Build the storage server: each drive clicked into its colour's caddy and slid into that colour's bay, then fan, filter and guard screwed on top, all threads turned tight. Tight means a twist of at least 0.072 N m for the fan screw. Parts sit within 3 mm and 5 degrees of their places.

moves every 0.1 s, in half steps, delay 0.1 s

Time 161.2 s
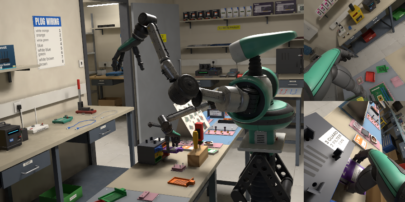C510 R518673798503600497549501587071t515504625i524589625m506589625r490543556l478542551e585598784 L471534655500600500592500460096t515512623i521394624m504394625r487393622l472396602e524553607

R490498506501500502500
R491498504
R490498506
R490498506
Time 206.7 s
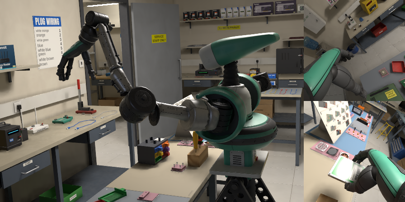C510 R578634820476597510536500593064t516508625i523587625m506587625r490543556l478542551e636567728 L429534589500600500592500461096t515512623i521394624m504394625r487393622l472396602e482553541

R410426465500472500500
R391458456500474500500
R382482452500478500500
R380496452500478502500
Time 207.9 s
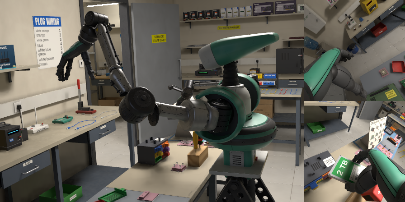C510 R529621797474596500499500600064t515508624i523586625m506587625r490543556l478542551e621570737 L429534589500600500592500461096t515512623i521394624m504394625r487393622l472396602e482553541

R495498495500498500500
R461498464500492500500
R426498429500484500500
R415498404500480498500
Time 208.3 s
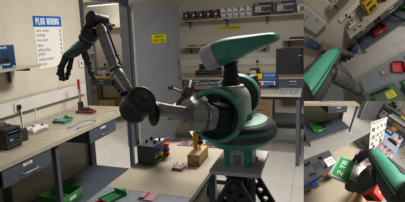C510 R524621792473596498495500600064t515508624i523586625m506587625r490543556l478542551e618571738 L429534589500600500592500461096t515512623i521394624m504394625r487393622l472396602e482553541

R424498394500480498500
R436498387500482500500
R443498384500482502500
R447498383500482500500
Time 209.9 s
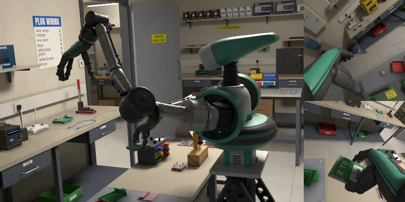C510 R471640703479597485443500582064t515508624i523586625m506587625r490543556l478542551e565586736 L429534589500600500592500461096t515512623i521394624m504394625r487393622l472396602e482553541

R432576429500480502500
R437574434500482500500
R442566439500484500500
R448554449500486502500e451524456
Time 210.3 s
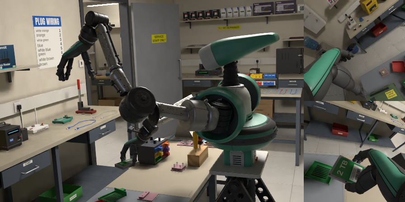C510 R458656688482597482433501574064t515508624i523586625m506587625r490543556l478542551e551594726 L429534589500600500592500461096t515512623i521394624m504394625r487393622l472396602e482553541

R459546458500488502500
R466534470501490502500
R476526478
R488512489500496502500
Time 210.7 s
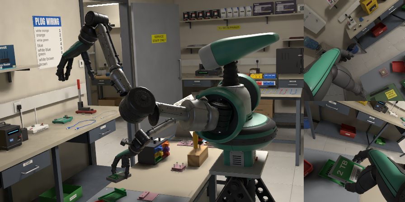C510 R449665679483597481427500568064t515508624i523586625m506587625r490543556l478542551e544598719 L429534589500600500592500461096t515512623i521394624m504394625r487393622l472396602e482553541

R497502497
hold
hold
hold
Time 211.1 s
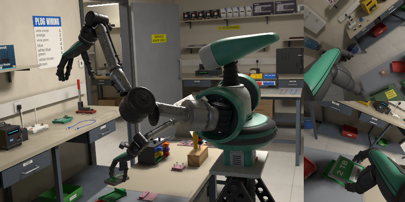C510 R448666678482596481426500567064t515508624i523586625m506587625r490543556l478542551e544598718 L429534589500600500592500461096t515512623i521394624m504394625r487393622l472396602e482553541

hold
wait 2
R489510495501502506500
R476524488501504515500
R472540481502506519500
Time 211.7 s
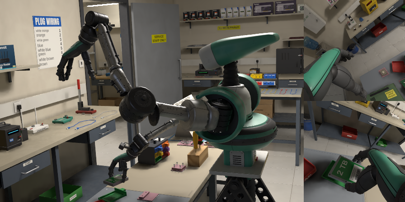C510 R446669677477596481427496568064t515508624i523586625m506587625r490543556l478542551e543601716 L429534589500600500592500461096t515512623i521394624m504394625r487393622l472396602e482553541

R472550481502506519500
R482552488501504513500e491528467
R493548496e495520478
R500538500499500504500e497516485
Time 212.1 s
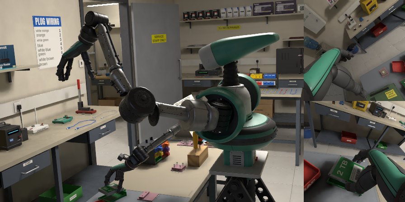C510 R441679674469593483430489570064t515508624i523586625m506587625r490543556l478542551e541607710 L429534589500600500592500461096t515512623i521394624m504394625r487393622l472396602e482553541

R502528500
R508512502
R512504503500500498500t504540492i498477497m500482496
R510502502496500493500
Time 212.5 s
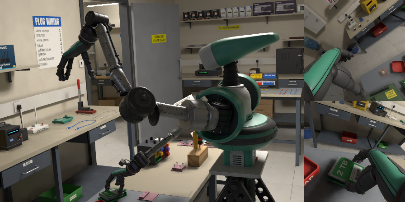C510 R442683675468593482429489570064t515508624i523586625m506587625r490543556l478542551e542608709 L429534589500600500592500461096t515512623i521394624m504394625r487393622l472396602e482553541

R501500504492500490500
R496498501496500489500
R496498499502500490500
hold
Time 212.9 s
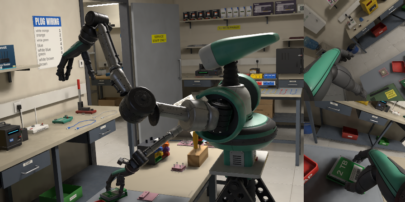C510 R442684675475595480429496570064t515508624i523586625m506586625r490543556l478542551e540607708 L429534589500600500592500461096t515512623i521394624m504394625r487393622l472396602e482553541

R500498500502500499500
hold
hold
Rt502531496i499483499m500486498
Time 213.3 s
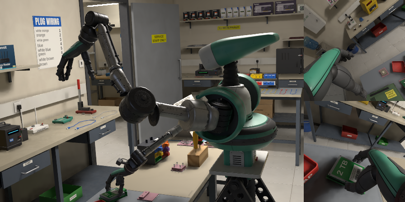C510 R442684675476595481429496570064t515508624i523586625m506586625r490543556l478542551e540607708 L429534589500600500592500461096t515512623i521394624m504394625r487393622l472396602e482553541

R500500498t501511500i500494500m500495500
Rt500499500i500501500m500501500
R500496498i500502500
R500486500t500499500i500502500m500502500
R500478500500498498500t500499500i500503500m500502500
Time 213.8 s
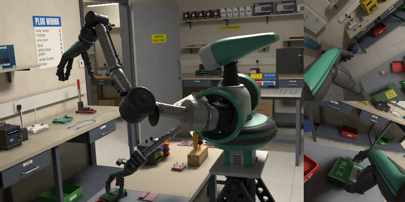C510 R442683674476595481429496570068t515505624i523588625m506588625r490543556l478542551e540607708 L429534589500600500592500461096t515512623i521394624m504394625r487393622l472396602e482553541

R499480498506498493500t500495499i500506500m500505500r500499501l500499501
R496486493509500486500t500495500m500505500r500499502l500500503
R494492490510500484500t500497500i501501500m500502500r500498506l501498505
R494496492510500484500t500500501m500499500r500499504l500499503
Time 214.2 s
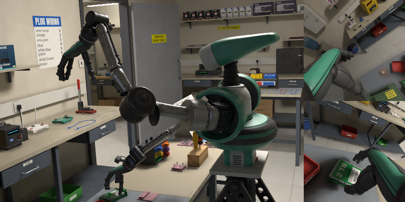C510 R442680674482597485428498570078t515500624i523593625m507593625r490542557l478541553e537605706 L429534589500600500592500461096t515512623i521394624m504394625r487393622l472396602e482553541

R495496495509500488500t500502500r500497504l501498504
R497496495507500489500i500499500r500498504
Rl501499503
R500498500
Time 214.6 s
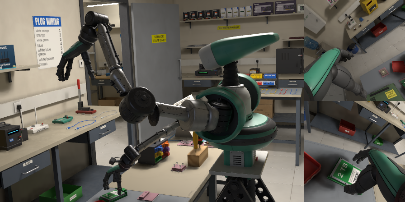C510 R441679673491599490428500569075t515502624i524592625m507591625r490539563l479539558e534604702 L429534589500600500592500461096t515512623i521394624m504394625r487393622l472396602e482553541

Rr500501501
Rr500501501l500500501
Rt500503500i500497500m500497500r500501501
R500502500t500509500i500491500m500491500
R500504500t500512500i500488500m500488500r500500501
R500504498t500507500i500493500m500492500
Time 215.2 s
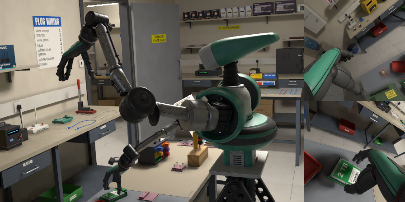C510 R441680673491599491428500569063t515507624i524585625m507586625r490540566l479539560e534604701 L429534589500600500592500461096t515512623i521394624m504394625r487393622l472396602e482553541

Rt501510500i500496500r500500499l500500499
R500500500t500500501i500498500m500498500r499500500l501500500
R500500500t500503500i500496500m500497500r499500500
R500502500t500511498i499493499m500493499r500500499l500500499
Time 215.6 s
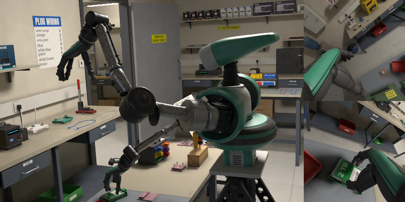C510 R441680673491599491428500569050t515515625i524579625m506579625r490540566l479539559e534604701 L429534589500600500592500461096t515512623i521394624m504394625r487393622l472396602e482553541

Rt500502499i500498500m500498500r501500500l500501500
R500504500t500499500e496494499
R500506500r500500501l500500501
R500512500
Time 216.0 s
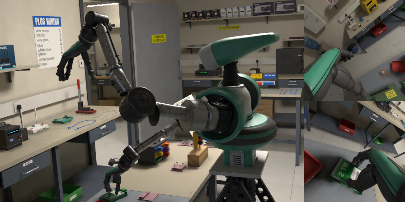C510 R441681673491599491428500569043t515518624i524576625m506576625r491540566l479539559e533603701 L429534589500600500592500461096t515512623i521394624m504394625r487393622l472396602e482553541

R502516500
R502518500
R502524500
R502530500m500502501
